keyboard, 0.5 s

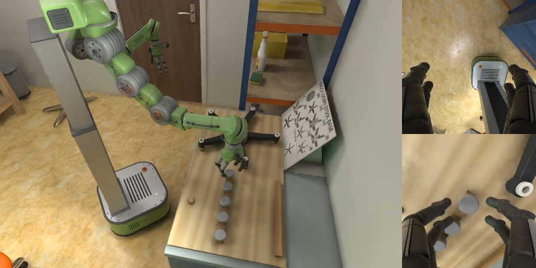R 110 900 708, 0 100 0, 91 0 41, 57, tips 18 -37 147, 18 36 146, -18 37 146, -18 -37 147. L -294 849 1521, 0 100 0, 48 0 -88, 126, tips 18 74 147, 18 -74 147, -18 -74 147, -18 74 147. Base. Camera 991, -1 70 72, 100 2 0

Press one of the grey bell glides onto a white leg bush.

R> a1 f16 w1 x22 thumb 0 12 0 index 0 -12 0 middle 0 -12 0 ring 0 11 1
